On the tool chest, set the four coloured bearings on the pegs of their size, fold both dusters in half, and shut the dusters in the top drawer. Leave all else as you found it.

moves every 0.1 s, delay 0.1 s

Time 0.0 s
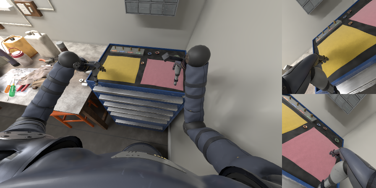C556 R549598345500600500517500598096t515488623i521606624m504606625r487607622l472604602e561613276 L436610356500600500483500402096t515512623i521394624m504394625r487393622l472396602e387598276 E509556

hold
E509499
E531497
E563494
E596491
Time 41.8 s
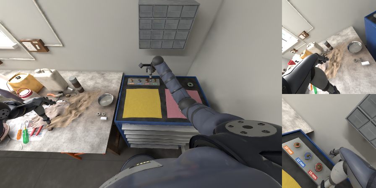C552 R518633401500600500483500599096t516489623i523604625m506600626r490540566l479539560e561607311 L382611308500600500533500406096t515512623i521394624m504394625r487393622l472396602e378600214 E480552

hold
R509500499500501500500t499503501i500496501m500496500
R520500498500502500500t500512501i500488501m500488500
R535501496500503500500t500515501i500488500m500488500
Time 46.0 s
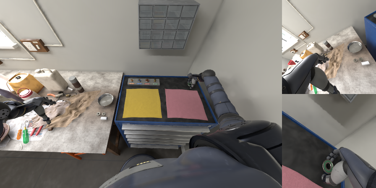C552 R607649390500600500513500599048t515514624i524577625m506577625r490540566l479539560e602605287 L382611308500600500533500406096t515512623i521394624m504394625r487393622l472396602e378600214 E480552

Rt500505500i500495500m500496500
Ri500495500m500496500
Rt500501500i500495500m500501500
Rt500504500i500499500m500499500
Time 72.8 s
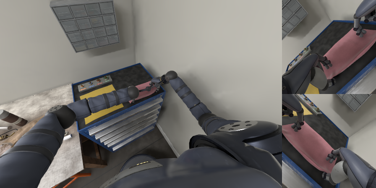C552 R528646376500600500441500580044t515517625i524576626m506575625r490541563l479539558e584614292 L484646353500600500532500405042t515483624i525425626m507426626r490459564l479461558e424584287 E480552

R501495496i500503500 L502495496r500500501
R501491496r500500502 L501491496m500499500
R498485497 L498484497e495490503
R492480497 L492480497
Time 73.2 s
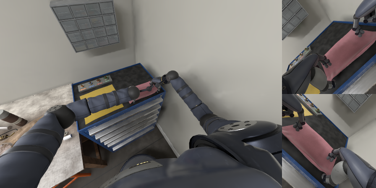C552 R529644375500600500440500580049t515515624i524578626m506579625r490541565l478539560e586614291 L485644352500600500532500405048t515485624i524422626m506422625r490460566l479461560e423584287 E480552

R478482495 L478483496
R464490493 L464491494
R453495492 L453496493e461494485
R448498491 L448499492e458493481
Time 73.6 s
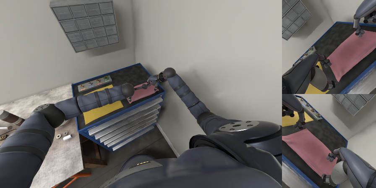C552 R520638373500600500440500580049t515515624i524578626m506579625r490541566l478539560e581614294 L476638350500600501532501405048t515485624i524422626m506422625r490460566l479461560e413580285 E480552

R447500491 L447500491e458493477
R448500491 L448499491e461493475
R448500491 L448499491e463492473
R448500491501501500500 L448500492
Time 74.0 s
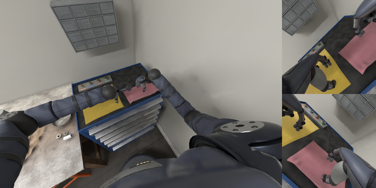C552 R498637369500600499441500580049t515515624i524578626m506579625r490541566l478539560e566616298 L454637346500600501532501405048t515485624i524422626m506422625r490460566l479461560e396577276 E480552

R448500491 L447500492499501500500
R447499491e465495508 L447500491
R447499490e473487516 L447500491
R448500491e477481522 L448500492
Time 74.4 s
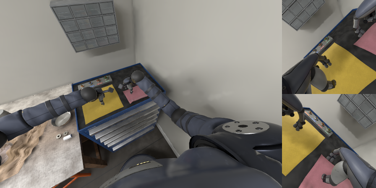C552 R475637366500600500441500581049t515515624i524578626m506579625r490541566l478539560e550616301 L431637343500600500531500405048t515485624i524422626m506422625r490460566l479461560e382574263 E480552

R450500492e473482518 L449500492
R453500492e467487508 L452500493
R463499493 L462500494
R475499495 L475500495
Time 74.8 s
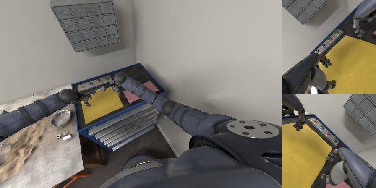C552 R453637362500600500441500581049t515515624i524578626m506579625r490541566l478539560e537609308 L409637340500600500531500405048t515485624i524422626m506422625r490460566l479461560e373570250 E480552

R489500498 L489500498
hold
hold
R501500500
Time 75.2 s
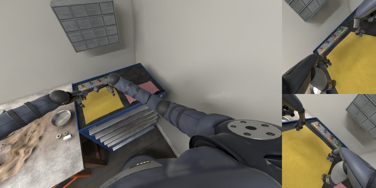C552 R446637361500600500441500581049t515515624i524578626m506579625r490541566l478539560e532607308 L402637339500600500531500405048t515485624i524422626m506422625r490460566l479461560e371569247 E480552

L500501499
R499504499 L500505498501500500500
R500510499500499500500 L501510497501499500500
R501517499 L502516497e502505501
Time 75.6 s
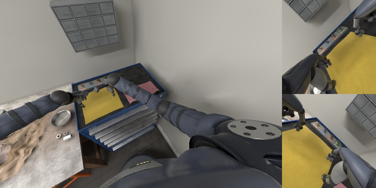C552 R446638361500600500441500581049t515515624i524578626m506579625r490541566l478539560e532608308 L402638339500600500531500405048t515485624i524422626m506422625r490460566l479461560e371569247 E480552

R502521500500498500500 L503520497500498500500e503507502
R501521500 L502521497e504509503
R500517500 L501518498
R500511499 L500511499
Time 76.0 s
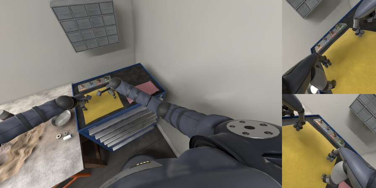C552 R446646361500600500439500579049t515515624i524578626m506579625r490541566l478539560e532610306 L403646337500600500533500406048t515485624i524422626m506422625r490460566l479461560e372573247 E480552

R500506499 L500507499
R500503500
hold
hold
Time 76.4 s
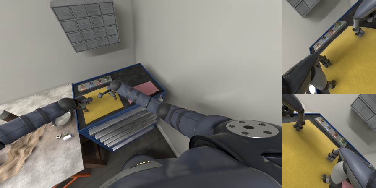C552 R446649361500600501439499579049t515515624i524578626m506579625r490541566l478539560e532610306 L403649338500600501533501406048t515485624i524422626m506422625r490460566l479461560e372574248 E480552

Rt500504500i500495500m500496500 Lt501496500i500505499m500504500
Rt500505500m500495500 L500503500t501495500i500506500m500505500
Ri500495500 Lm500505500
Rt500504500i500495500m500495500 Lt500495500i500505500m500505500
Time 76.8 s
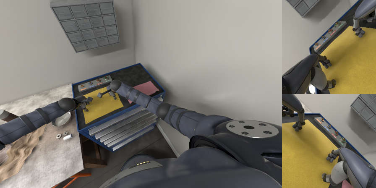C552 R446649361500600501439499579042t515518624i524575626m506575625r490541566l478539560e532610306 L403649338500600501533501406042t515483624i524426625m506425625r490460566l479461560e372574248 E480552

Rt500504500i500495500m500495500 Lt500496500i500506500m500505500
Ri500494500 Lt500496500i500506500m500505500
Rt500504500i500494500m500495500 Lt500496500i500506500m500505500
R501503501t500504500i500494500m500495500 Lt500495500i500506500m500505500
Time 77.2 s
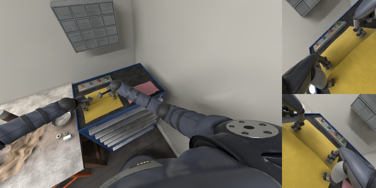C552 R446649361500600500439499579034t515521624i524569626m506570625r490541566l478539560e532610306 L403649338500600501533501406033t515479624i524432626m506431625r490460566l479461560e372574248 E480552

R501503501500500500500t500504500i500494500m500495500 Lt500495500i500506500m500505500
Rt500504500i500494500m500495500 Lt500495500i499506500m500505500
Rt500505500i500494500m500495500 L499503500500499501500t500495500i499507500m500505500
Ri499493499m500495500 Lt501495500i499507500m500505500
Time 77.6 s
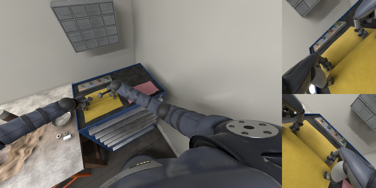C552 R446649361499600501439499579024t515525624i524563626m506563625r490541566l478539560e532610306 L403649338500600501533501406022t514474625i524438626m506437625r490460566l479461560e372574248 E480552

Rt500505500i499493499m500495500 Lt501495500i500507499m500505500
Rt500505500i499493499m500495500 Lt500495500i500508499m500505500
Rt500505500i500495500m500495500 Lt500494500i500507499m500505500
Rt500505500i500496500m500495500 Lt500494500i500506500m500505500
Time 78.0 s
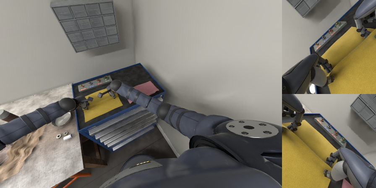C552 R446649361499600501439499579011t515530624i523555625m506557625r490541566l478539560e532610306 L403649338500600501534501406010t515469625i524446626m506443625r490460566l479461560e372574248 E480552

Rt500505500i500496500m500495500 Lt500494500i500505499m500505500
Rt500505500i500495500m500495500 Lt500494500i500505499m500505500
Rt500506500i500495500m500495500 Lt500494500m500505500
Rt500506500i500496499m500495500 Lt500493499m500505499
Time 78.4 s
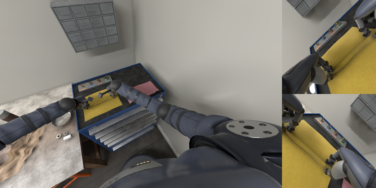C552 R446649361499600501439499579001t515535625i524550626m506552626r490541566l478539560e532610306 L403649338500600501534501406000t515464625i525451625m506449626r490460566l479461560e372574248 E480552

Rt500507500i500497499m500495500 Lt501493498i498502499m500503499
Rt500506499i499499500m500497499 Lt501487496i497505498m499506497r500500498l500500498
Rt501512496i498495498m499494497r500500498l501500498 Lt502482494i497508497m499508496r500500497l501500497
Rt502518494i497492497m499491495r500500497 Lt502481493i497509496m499509495
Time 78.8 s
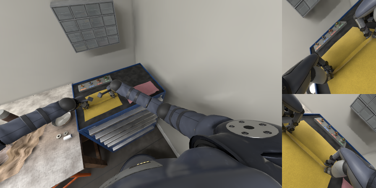C552 R446649361499600501439499579000t515536626i524549625m507550627r490541566l478539560e532610306 L403649338500600501534501406000t514463625i524451625m506450626r490460565l479461559e372574248 E480552

Rt502520493i498492497m499490495l501500497 Lr500500497l501499497
Rr500500497 Lr500500497
Rr500500497l501500498 Ll500500498
Rl501500498 Lr500500497l500500498
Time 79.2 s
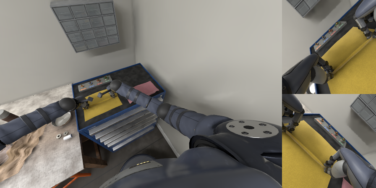C552 R446649361499600501439499579000t515536625i524547624m508549626r490540562l479539557e532610306 L403649338499600501534501406000t514463625i524451625m506450626r490460561l479460555e372574248 E480552

Rr500500497l500500498 Ll500500498
Ri497493497l500500498 Lt502481493r500499497l500499498
R500500501t502521493r500501497l500500498 L499500501t502480493l500499498
R500496502m497490495r500501497l500501498 L499495501i497509496r500499498
R499487504l500501498 L498487503r500499498l500499499
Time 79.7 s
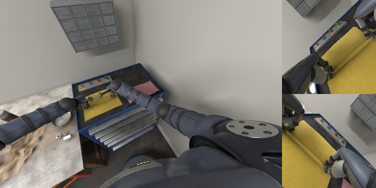C552 R446648361500600500439499579000t515536625i524547625m508549626r490541559l479540553e532610306 L403649338499600501534501406000t514463625i524451625m506450626r490459558l479459552e372574248 E480552

R498478505r500501498 L497478505500501500500l500499499
R496471508l500501499 L495471509r499499499
R494467512r500501499l500501499 L492466513r499498499
R491464517r500502499 L490465517e499481508
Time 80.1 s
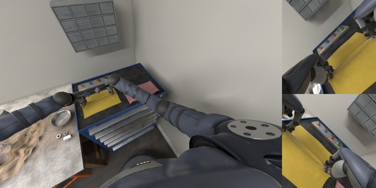C552 R445638364500600501439499579000t515536625i524547625m508549626r490542556l478541552e531607308 L401638341499600501533501406000t515463625i524452625m506450626r490458556l478458551e371571248 E480552

R490464518499501500500 L489464519499501500500
R491464518 L490464519
R491466516500501500500 L491465517
R494473513e492476514 L493472513
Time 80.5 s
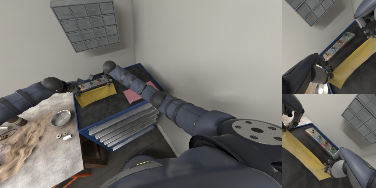C552 R441623371500600500440500580000t515536625i524547625m508549626r490543556l478542551e524598314 L397623348500600500532500405000t515463625i524452625m506450626r490457556l478458551e372563251 E480552

R496482508e499480514 L495482508
R499491505e501489508 L498491504
R500497502e501497502
hold
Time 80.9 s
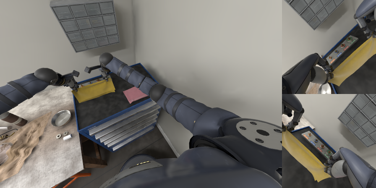C552 R439616375500600500440500580000t515536625i525547625m508549626r490543556l478542551e522589319 L395616352500600500532500405000t515463625i524452625m506450626r490457556l478458551e372560254 E480552

hold
hold
hold
hold
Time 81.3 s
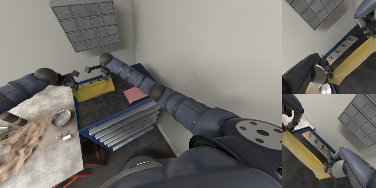C552 R439616375500600500440500580000t515536625i524547625m508549626r490543556l478542551e522589319 L395616352499600500532500405000t515463625i524452625m506450626r490457556l478458551e372560254 E480552

hold
L500500500
hold
R501503498 L501503499
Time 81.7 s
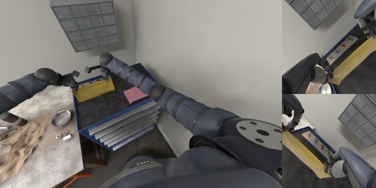C552 R439616375500600500440500580000t515536625i525547625m508549626r490543556l478542551e522589319 L395616352499600500532500405000t515463625i524452625m506450626r490457556l478458551e372560254 E480552

R503508495 L503508496
R506515489 L506515489
R511521480 L510521480
R515524473 L515524472e494507485
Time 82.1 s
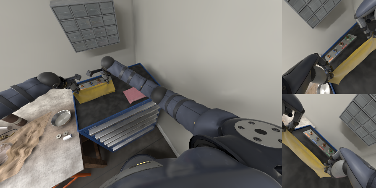C552 R441621371500600500440500580000t515536625i524547625m508549626r490543556l478542551e524593317 L397621348499600500532500405000t515463625i524452625m506450626r490457556l478458551e372561252 E480552

R517524468 L518524468
R518525467 L518525467
R517528468 L517528468500501499500
R516531472 L515530471
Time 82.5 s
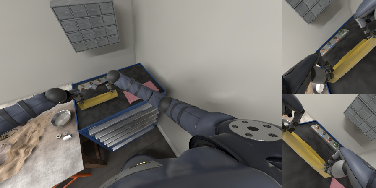C552 R448632358499600500440499580000t515536625i524547625m508549626r490543556l478542551e534605312 L404632335499600500532501405000t515463625i524452625m506450626r490457556l478458551e369565246 E480552

R514532475 L513531474
R512528476e518514486 L513528476
R512521478e517511489 L512521478
R511513481 L510513481
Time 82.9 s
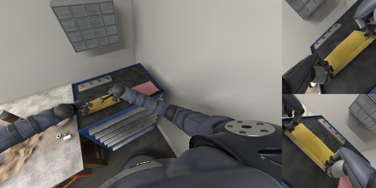C552 R454645346500600500440500580000t515536625i524547625m508549626r490543556l478542551e543613304 L410644324500600500532500405000t515463625i524452625m506450626r490457556l478458551e369572240 E480552

R508507486 L508508485
R505503492 L505503491
R502501497
L500500500
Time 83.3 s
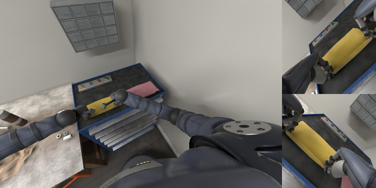C552 R456647341499600500440500580000t515536625i524547625m508549626r490543556l478542551e548616301 L413647318500600500532500405000t515463625i524452625m506450626r490457556l478458551e369574237 E480552

R500500500
hold
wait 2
Rt501518493i497494497m497492495r500500501 L500499499t502483494i498507497m499507496r500500501
R501499499t500507497i500507502m499503498r499500503l500500502 L501499499t501496498i500494501m500495499r500500503l500500502
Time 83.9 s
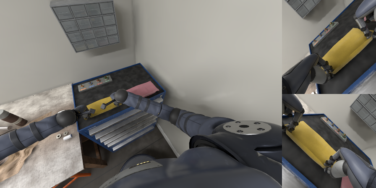C552 R456647341500600500440500580000t515536625i524547625m508549626r490543556l478542551e548616301 L413647318500600500532500405000t515463625i524452625m506450626r490457556l478458551e369574237 E480552

R502498497t500492499i501516501m500518501r500498505l501497505 L501498498t501513500i501479502m500482500r501504506l501503505
R502498497t500485500i500518500m500521500r500498506l501498507 L502498496t500521500i499475501m500478500r500503508l501502507e499495501
R502498496t500483500i500518500m500517499 L502498496t500522500i499481500m500483500e499495501
R502498496t500490500i499511500m499508499l500500504 L502498497t500512500i499489499m500488500r500500504l500500504e500500499
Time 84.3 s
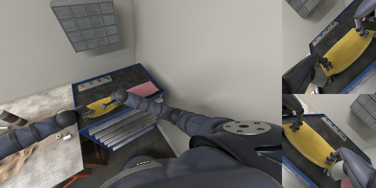C552 R457647340500600500440500580021t515528625i525563626m507566626r490541562l479539557e548617301 L413646317500600500532500405029t515476625i525431627m506432626r490460563l479461557e368573237 E480552

R502499496t500497500i499505500r500500502 L502499496r500500502e500501498
R502498496r500500502 L502498496
R502494496r500500502 L502495496
R502489497 L502490496
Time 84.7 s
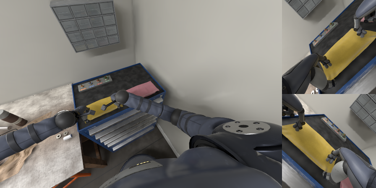C552 R458646338500600500440500580033t515523625i524571626m506571625r490541564l478539559e549617300 L414646316500600500532500405044t515483625i524424626m506424626r490460566l478461559e368573236 E480552

R505484500r500499501 L504484495501500501500t500499500
R509480503r500499501 L507481493503500502500
R518485509 L513486486508501503500
R526492515 L519495479513502504500
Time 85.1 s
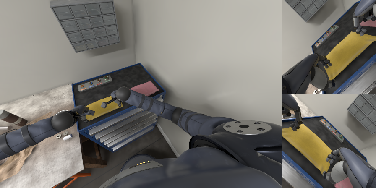C552 R461639339499600500440500580033t515523625i524571626m506571625r490540566l478539560e550616302 L416639313498600504531505405044t515483625i524424626m506423626r490460566l478461559e367571234 E480552

R532497519 L524501474516502505500
R534499520 L526504473517502505500
R535501520 L526506472517503505500e507523489
R535502521 L525506473517503505500e509524492
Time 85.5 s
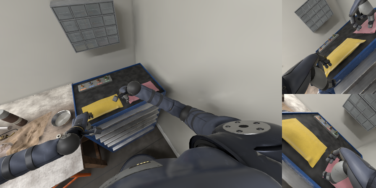C552 R475637347500600500440500580033t515523625i524571626m506571625r490540566l478539560e561614303 L426639303492596528527529408044t515482625i524424626m506423626r490460566l478461559e368578228 E480552

R535501521 L523508475518502505500e511527492
R534500521 L520511478518502505500
R534500520 L514515483518502505500
R532501519 L508518488518501505500
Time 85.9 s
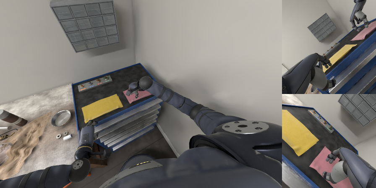C552 R490638356500600500440500580033t515523625i524571626m506571625r490540566l478539560e574610303 L434642294487584552521554418044t515482625i524424626m506423626r490460566l478461559e372589224 E480552

R525501515 L505520491518501505500
R517500510 L504522492517502505500
R508500505 L504522492517502504500e516521502
L503521492518501504500e518522504
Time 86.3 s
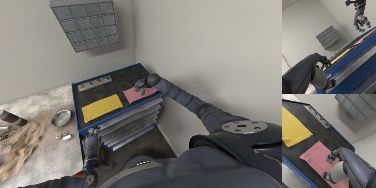C552 R500638361500600500440500580033t515523625i524571626m506571625r490540566l478539560e582607302 L436650290482567573515575435044t515482625i524424626m506423626r490460566l478461559e378599221 E480552

Re502497502 L503521494518501504500e521523504
R500500500 L502522497517501505500
L500522501517500505500e524524501
L497520504516500504500e525523497
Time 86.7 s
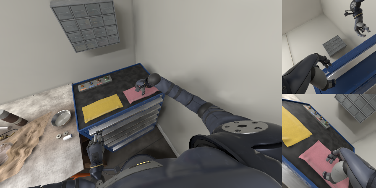C552 R500638361500600500440500580033t515523625i524571626m506571625r490540566l478539560e583606303 L437659289480543588509590458044t515482625i524424626m506423626r490460566l478461559e387608223 E480552

L494515509512500502500e520517496
L492510515507500502500e513510498
L490506519503500501500e506504502
L489502520
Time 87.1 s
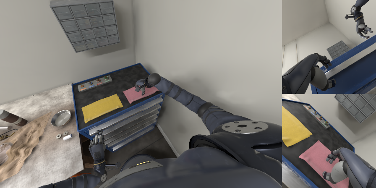C552 R500638362500600500440500580033t515523625i524571626m506571625r490540566l478539560e583606303 L435664294479528594506596473044t515482625i524424626m506423626r490460566l478461559e395616222 E480552

L490500517
L494499512
L497499505
L499500501
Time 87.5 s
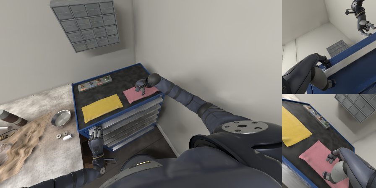C552 R500638361500600500440500580033t515523625i524571626m506571625r490540566l478539560e583606303 L431664301479527594506596473044t515482625i524424626m506423626r490460566l478461560e395616224 E480552

hold
hold
Lt500495500i500505500m500505500
Lt500494500i500506500m500506500
Li500506500m500506500
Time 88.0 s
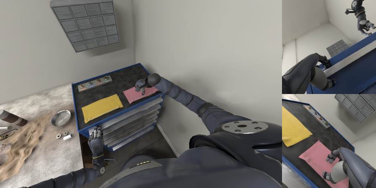C552 R500638361500600500440500580033t515523625i524571626m506571625r490540566l478539560e583606303 L431664301479528594506596473039t515480625i524426626m506426626r490460566l478461559e395616224 E480552

Lt500495500i500506500m500506500
Lt500495500i500506500m500506500
Lt500495500i500507500m500506500
Lt500494499i499501499m500501499
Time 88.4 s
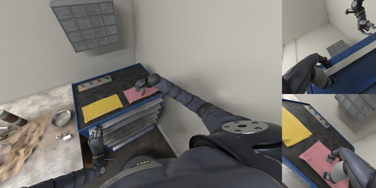C552 R500638361500600500440500580033t515523625i524571626m506571625r490540566l478539560e583606303 L431664301479528594506596473027t515474625i524432626m506432626r490460566l478461559e395616224 E480552

Lt500494499
hold
Lt500496499i500506499m500505499
Lt501486495i499513497m500511496r500499498l501500498
Lt502475490i498518495m499517494r500500497
